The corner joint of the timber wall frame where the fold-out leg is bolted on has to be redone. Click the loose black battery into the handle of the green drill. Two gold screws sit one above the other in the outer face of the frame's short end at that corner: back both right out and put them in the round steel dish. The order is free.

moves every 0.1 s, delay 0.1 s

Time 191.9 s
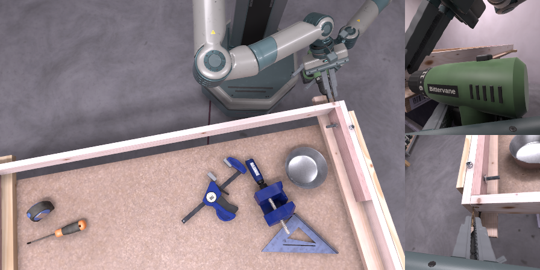C574 R607747354541578453409539485007e502691353 L584760373427503432432492573055e686749485

hold
R499500510
R499500509 L504500495
R499500507 L504500496
R499500506 L504500498
R499500504 L503500499
R499500503501499500515 L503500499
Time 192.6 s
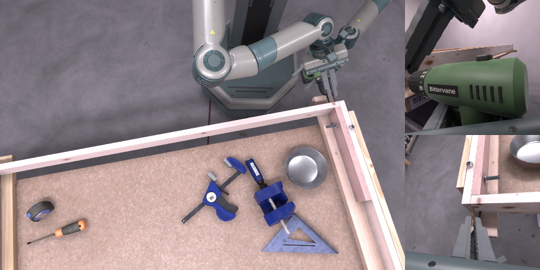C574 R608747355542578454409539484007e502691353 L584760373427503432432492573055e685749485

R499500502501499500500
L503500500
hold
hold
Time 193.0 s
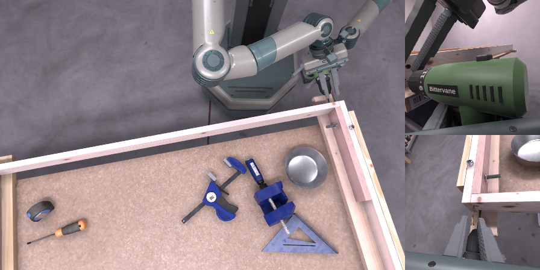C574 R607747355542579455409539484022e501691353 L584759373426503432432492573055e686749485

hold
hold
R500499500502499501500
R500499500505498502500
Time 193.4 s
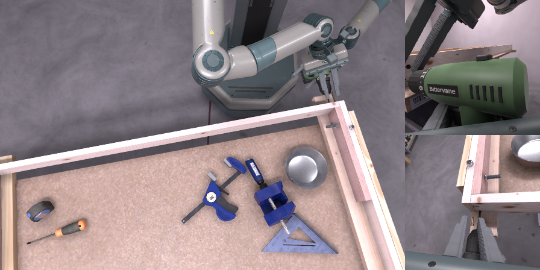C574 R607747355542579455409539484022e501691353 L584759373426503433433492573055e686749485

R500500499510496503500e495488498
R500500499515494504500 Le521489481
R500500498518493505500 Le521489481
R500499498520492505500 Le520490482
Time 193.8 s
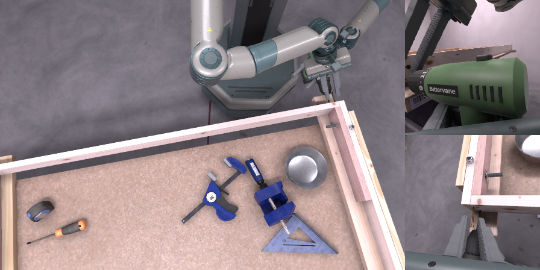C574 R608748354541584465409538484022e500687353 L584759373426503433433492573055e686748485

R500499499520492505500 Le515492486
R500499499520492505500 L502500499e514492486
R501498499518492504500 Le514492486
R501498499515494503500 Le514492486
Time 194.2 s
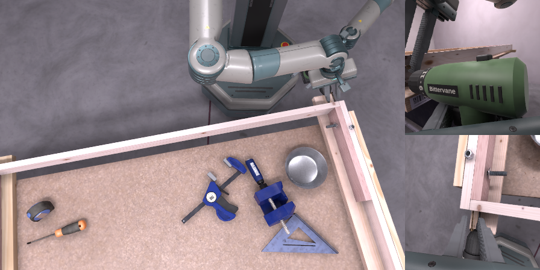C574 R608748353536593493408535484022e499684352 L584760373426503433433492573055e687748484

R500499500509496502500 Le514492486
R499499501505498502500 Le515492486
Le515492486
Le515492486
